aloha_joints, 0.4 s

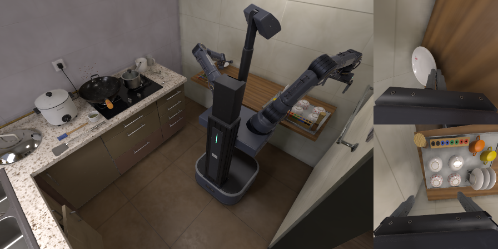R joints 2 11 -14 83 -15 72 -12, 464 -384 1017, 17 0 -99, 2 100 1, 110. L joints 63 50 46 88 69 -30 -21, 582 541 774, 60 32 -73, -64 -34 -68, 3. Torso joints 420. Base. Camera -914 -439 1782, 49 50 -72, 69 -73 -3
[1.100, 0.872, 0.804, 1.528, 1.203, -0.531, -0.360, 0.02, 0.026, 0.184, -0.237, 1.454, -0.254, 1.254, -0.217, 1.00, 0.420, 0.000, 0.000, 0.000]

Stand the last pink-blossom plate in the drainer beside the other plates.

[1.200, 0.656, 0.933, 1.615, 1.580, -0.527, -0.559, 0.00, 0.027, 0.184, -0.237, 1.455, -0.254, 1.252, -0.217, 1.00, 0.421, 0.000, 0.000, 0.000]
